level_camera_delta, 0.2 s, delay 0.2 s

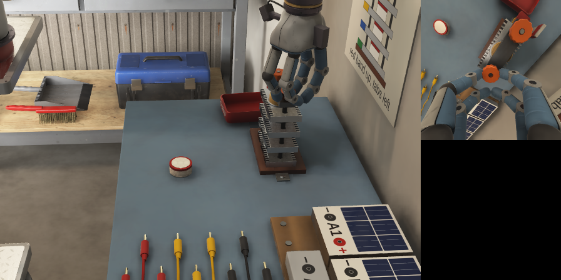R 149 453 851, 1 100 0, 78 -1 63, 24, tips 19 -20 147, 18 20 147, -18 8 143, -18 -8 143. Camera 1455, 1 54 84, 100 -1 0

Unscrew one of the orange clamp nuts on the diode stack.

R506500516499388500485t500508497i500487496m500501501r500500501
